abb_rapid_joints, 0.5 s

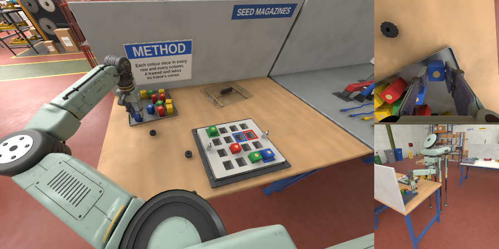R joints -59 98 82 88 -98 -98 -12, 763 139 53, 0 0 -100, 32 95 0, 38. Torso joints 618. Base. Camera 233 -17 497, 66 -14 -74, -21 -98 0
MoveAbsJ [-59.1,98.5,82.4,88.2,-98.1,-98.0,-11.5], vmax, fine, tool0;
g_MoveTo 37.5;
Set_torso [618.3];
Set_base [0.0,0.0,0.0];

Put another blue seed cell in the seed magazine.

MoveAbsJ [-59.0,98.9,81.8,87.9,-98.5,-98.6,-11.4], vmax, fine, tool0;
g_MoveTo 27.5;
Set_base [0.0,0.1,0.0];
